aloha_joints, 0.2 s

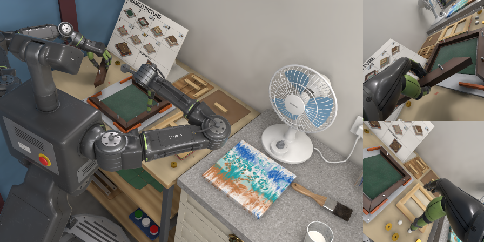R joints 92 47 -74 132 66 -98 80, 412 -136 201, 0 0 -100, 100 0 0, 96, tips 15 -12 123, 21 106 124, 4 106 125, -13 107 122, -28 104 102. L joints 84 62 -90 84 133 -47 -60, 546 247 113, 14 -27 -95, -45 84 -30, 22, tips 15 -27 125, 23 -64 125, 6 -64 125, -10 -43 56, -22 -42 51. Torso joints 379. Base. Camera -531 -720 1191, 64 32 -70, 52 -85 8
[1.467, 1.074, -1.576, 1.472, 2.320, -0.814, -1.045, 0.23, 0.015, -0.027, 0.125, 0.023, -0.064, 0.125, 0.006, -0.064, 0.125, -0.010, -0.043, 0.056, -0.022, -0.042, 0.051, 1.607, 0.813, -1.287, 2.306, 1.148, -1.709, 1.404, 1.00, 0.015, -0.012, 0.123, 0.021, 0.106, 0.124, 0.004, 0.106, 0.125, -0.013, 0.107, 0.122, -0.028, 0.104, 0.102, 0.379, 0.000, 0.000, 0.000]

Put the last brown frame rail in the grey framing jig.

[1.426, 0.953, -1.506, 1.307, 2.400, -1.055, -1.265, 0.07, 0.016, -0.048, 0.119, 0.022, -0.055, 0.122, 0.005, -0.054, 0.122, -0.010, -0.043, 0.056, -0.022, -0.042, 0.051, 1.607, 0.814, -1.287, 2.307, 1.148, -1.709, 1.405, 1.00, 0.015, -0.012, 0.123, 0.021, 0.106, 0.124, 0.004, 0.106, 0.125, -0.013, 0.107, 0.122, -0.028, 0.104, 0.102, 0.379, 0.000, 0.000, 0.000]
